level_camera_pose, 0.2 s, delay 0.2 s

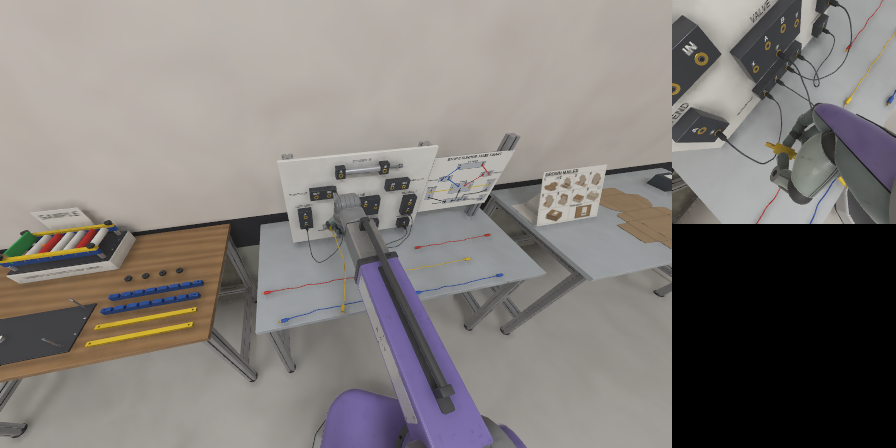R -31 634 620, -70 70 16, 69 60 40, 0, tips 18 36 104, 19 58 104, 7 32 70, -8 29 64, -17 31 56. Base. Camera 920, 0 70 72, 100 0 0
R492659405430570516569560540000t500500500i500500500m500500500r500500500l500500500 B500500500

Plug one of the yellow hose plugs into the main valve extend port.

R506672424429566527571565527000t503513491i503488493r500500498l501500501
